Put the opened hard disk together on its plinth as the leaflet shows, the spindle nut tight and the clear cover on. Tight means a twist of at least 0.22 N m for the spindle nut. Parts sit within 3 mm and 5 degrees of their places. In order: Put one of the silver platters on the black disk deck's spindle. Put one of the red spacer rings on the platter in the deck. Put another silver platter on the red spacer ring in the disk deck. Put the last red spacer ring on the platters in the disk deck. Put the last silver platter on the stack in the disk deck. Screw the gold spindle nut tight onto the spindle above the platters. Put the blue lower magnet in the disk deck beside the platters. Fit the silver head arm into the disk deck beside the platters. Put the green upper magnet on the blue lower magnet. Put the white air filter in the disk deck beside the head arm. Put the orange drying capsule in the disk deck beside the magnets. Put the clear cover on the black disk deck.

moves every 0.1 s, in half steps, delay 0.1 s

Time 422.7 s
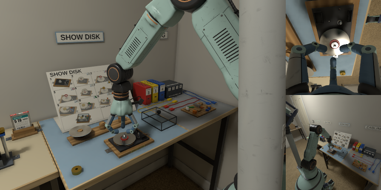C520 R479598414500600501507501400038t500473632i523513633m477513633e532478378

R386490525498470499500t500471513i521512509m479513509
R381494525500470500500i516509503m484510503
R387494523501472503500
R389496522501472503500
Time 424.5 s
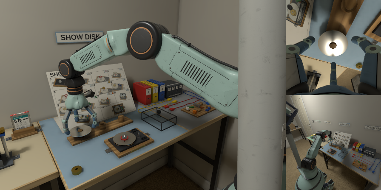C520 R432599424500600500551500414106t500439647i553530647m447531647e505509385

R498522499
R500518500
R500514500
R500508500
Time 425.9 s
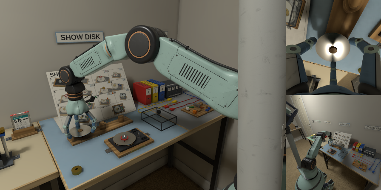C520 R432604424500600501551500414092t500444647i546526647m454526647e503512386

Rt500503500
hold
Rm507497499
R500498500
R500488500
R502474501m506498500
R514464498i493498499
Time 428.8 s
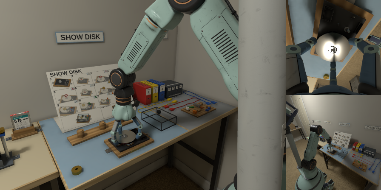C520 R482605413500600501546501411091t500445647i545525646m454525647e531479380

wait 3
Rt500501500i497499500m504499500
Rt500501500i499500500m501500500
Rt500498500i502501500m498501500
Rt500496500i503502500m497502500
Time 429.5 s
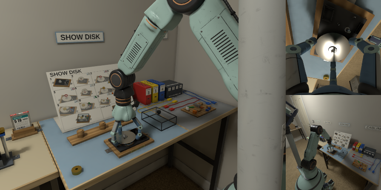C520 R482605413500600501546500411092t500444647i546526646m454526647e531480380

hold
Rt500499500i503502500m498502500
Rt500501500
Rm499501500
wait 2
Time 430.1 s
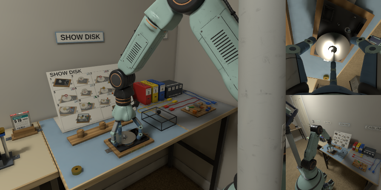C520 R482605413500600501546500411099t500442647i550528646m451528647e531480380

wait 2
R500482500
R498464499
R491452491500494500500
R479452479500488500500
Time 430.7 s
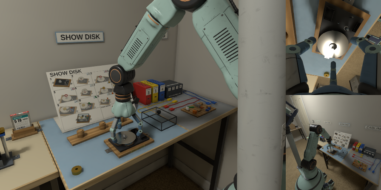C520 R481600413500600501546501411099t500442647i550528646m451528647e532478378

R454478452500480500500
R430506424500474500500t500507500i494497500m505497500
R414520410498472499500t500513500i489494500m510494500
R412524407498472499500i489494500m510494500
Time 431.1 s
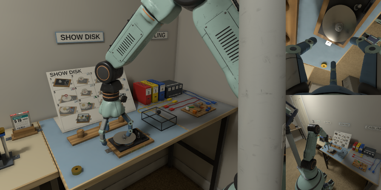C520 R470597400500600501560501420092t500446647i547527646m453527647e530477374

R412526407500472500500i489494495m510494495
R418528412499474502500t500509493i490494490m511494490
R429530426499476502500t500511488i489494487m511494487
R444530442499480502500t500512488i492496491m509495491
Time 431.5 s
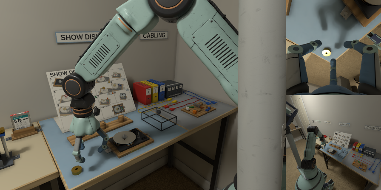C520 R451602381501600501575500434060t500460643i532518639m468518640e517484368

R466530464499486502500t500507494i497498496m503498496
R485528484499490502500t500500499i498499499m502499499
R495518496
Rt500500498
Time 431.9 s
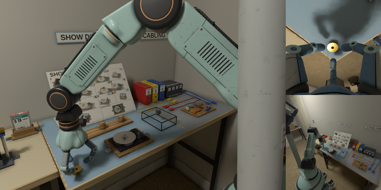C520 R444608374500600501582500442046t500467635i526515633m474515633e510490365

Rt500503498m501500499
Rt500502499i496498498m504498498
Rt500502500i500500499m500500499
Ri498499499m502499499
Rt500502499i498499499m502499499
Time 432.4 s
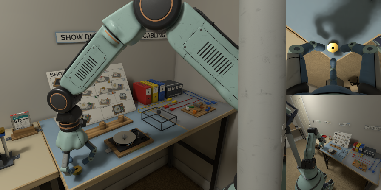C520 R444609374500600500582501442042t500470633i524514632m476514632e509490365

Rt500501499
Ri502501501m498501501
R499510502
R499520502
R499522502
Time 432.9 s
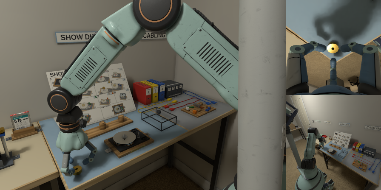C520 R444610374500600500582501442042t500471632i525514632m475514632e509491365

R499520502
R500518500
R500516500
hold
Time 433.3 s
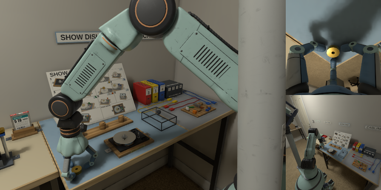C520 R444614374500600500582500442042t500471632i525515632m475515632e507493365

hold
Rt500506500i496498500m504498500
hold
Ri496498500m504498500
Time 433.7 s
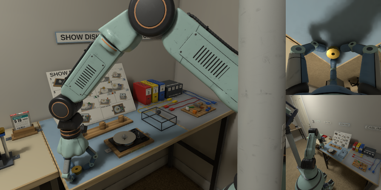C520 R444615374500600501582501442038t500474632i524514632m476514632e506494365

Rt500503500i496497500m504497500
Ri496497500m504497500
Rt500498500i500499500m500499500
Rt500500499i497499498m503499498
Rt500503498i495498497m505497497
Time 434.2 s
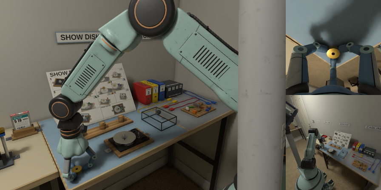C520 R444615374500600501582501442032t500475632i521511633m479512633e506493365

hold
Rt500504499i495497498m506497498
hold
hold
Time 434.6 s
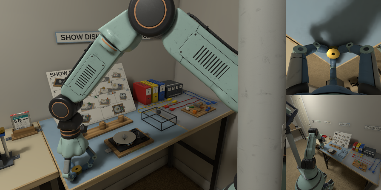C520 R444615374500600501582501442030t500477632i520511632m480511633e506494365

Rm505497497
R500498500
R500486500500502500500
R503474504500504500500
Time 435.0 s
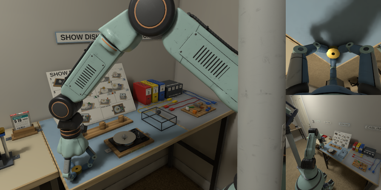C520 R444615374500600501581501442030t500477632i520511632m480511632e507493365

R519466520500508500500
R540466541498512499500
R558470563498516499500
R573472579501520498500
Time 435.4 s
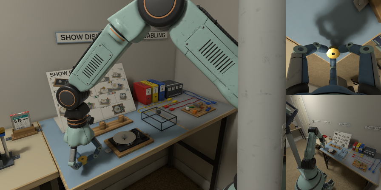C520 R450608380500600500577500436030t500477632i520511632m480511632e512488367

R581472585501522498500
R581472585501522498500
R577474584501520498500
R574476582500520500500
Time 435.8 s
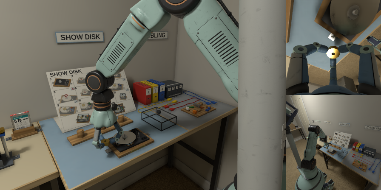C520 R469601401500600500564500423030t500477632i520511632m480511632e527480375

R565486569500518500500
R553496556501516498500
R530508534
R515516516
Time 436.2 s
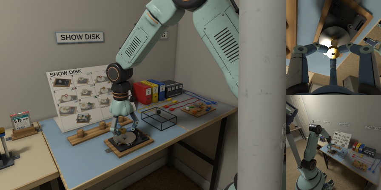C520 R481600413500600500555500417030t500477632i520511632m480511632e532478378

R505514504
hold
R500500500
hold
hold
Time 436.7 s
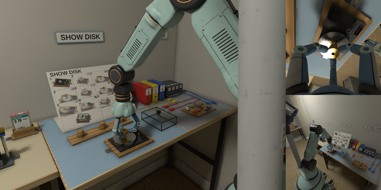C520 R481602414500600500556500417030t500477632i520511632m480511632e532478379

R500502500502502501500
R501506498
R502510496
R501512498
R500512500
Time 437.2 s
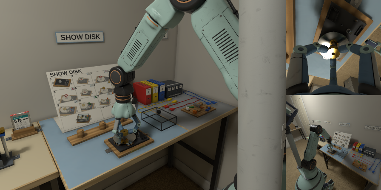C520 R481603414500600501555501416030t500477632i520511632m480511632e532479379

R500512500
R500512500
hold
R500502500
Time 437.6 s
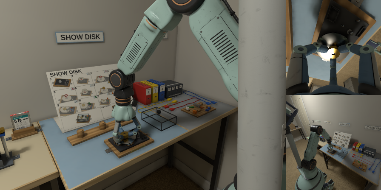C520 R481606414500600501555501416030t500477632i520511632m480511632e530480380

R500500500
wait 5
R500500500500522500500t500504498i494496497m506496497
R500500500500548500500t500505497i494496496
R500500500500576500500i493496496
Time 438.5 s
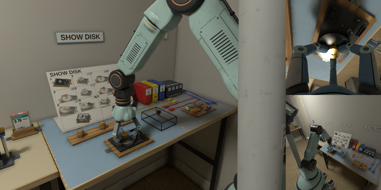C520 R481605414500600501549501413030t500477632i520510632m480511632e530480380

R500500500500596500500
R500500500500606500500i493497497
R500500500502606501500
R500500500502606501500
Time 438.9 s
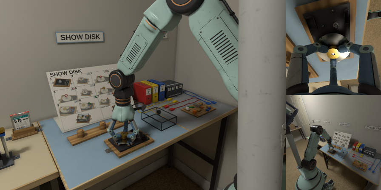C520 R481605414500600501474501403029t500477632i520510632m480511632e530480380

R500500500499606502500
R500500500499608502500
R500500500500608500500
R500500500500608500500t500504498i493498496m506494496
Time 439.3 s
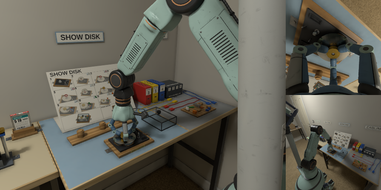C520 R481606414500600501418500443029t500477632i520510632m480511632e530480380

R502500501500606500500
R502500501502606501500
R500500500502608501500
R500500500499606502500
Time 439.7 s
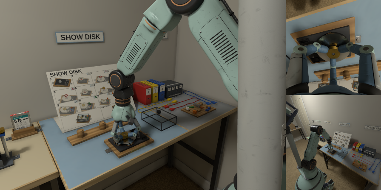C520 R481606414500600501402500520029t500477632i520510632m480511632e530480380

R502500501499608502500
R502500501500606500500
R500500500500606500500
R500500500502606501500
